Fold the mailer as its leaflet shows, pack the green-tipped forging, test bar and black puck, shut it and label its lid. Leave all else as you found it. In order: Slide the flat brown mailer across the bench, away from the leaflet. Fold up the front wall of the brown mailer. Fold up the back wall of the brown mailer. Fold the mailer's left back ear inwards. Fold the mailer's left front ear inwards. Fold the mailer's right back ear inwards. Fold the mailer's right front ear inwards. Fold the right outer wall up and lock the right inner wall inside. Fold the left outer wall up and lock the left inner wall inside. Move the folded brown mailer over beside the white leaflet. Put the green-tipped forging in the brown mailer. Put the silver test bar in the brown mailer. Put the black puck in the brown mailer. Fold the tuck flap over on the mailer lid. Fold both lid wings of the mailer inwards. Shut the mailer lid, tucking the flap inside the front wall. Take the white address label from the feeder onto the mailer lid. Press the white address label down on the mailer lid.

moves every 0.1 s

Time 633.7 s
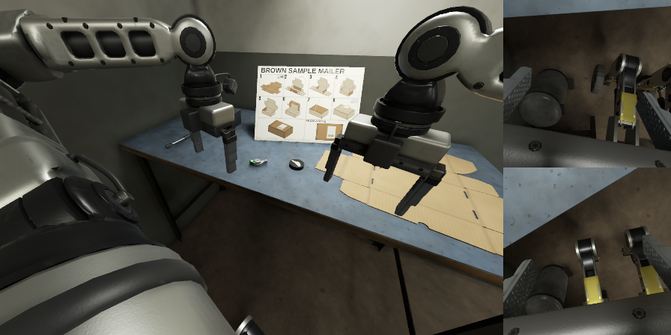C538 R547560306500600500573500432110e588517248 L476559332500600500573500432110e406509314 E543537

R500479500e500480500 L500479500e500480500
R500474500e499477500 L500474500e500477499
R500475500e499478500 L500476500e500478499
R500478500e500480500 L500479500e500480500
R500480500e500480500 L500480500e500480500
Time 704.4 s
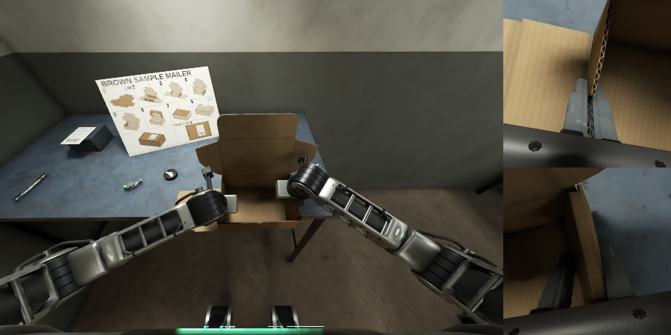C549 R528628329498592540600501501027e586592265 L474628323499584554600500501003e409593264 E500549

R508504500
R507503500499501499495
R507503500
R506503500
R506503500500500498491
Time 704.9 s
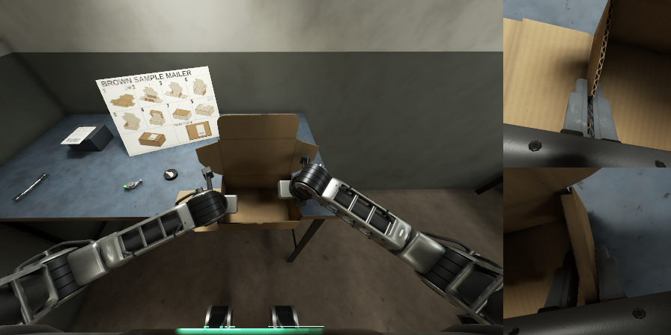C549 R530629329498592539600501501018e588592265 L474628323499584554600500501003e409593264 E500549

R506503500500500498491
R503503500499501499494
R503503500499501499494
R502503500499501499495
hold
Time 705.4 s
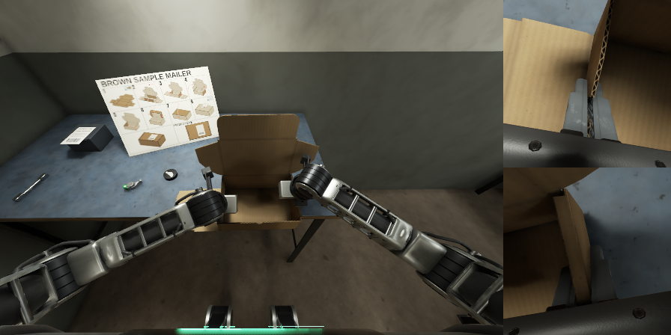C549 R531629329499592539600500502009e588591265 L474628323499584554600500501003e409593263 E500549

hold
hold
R500500500500500500500
hold
hold
hold
R500500500500500500500
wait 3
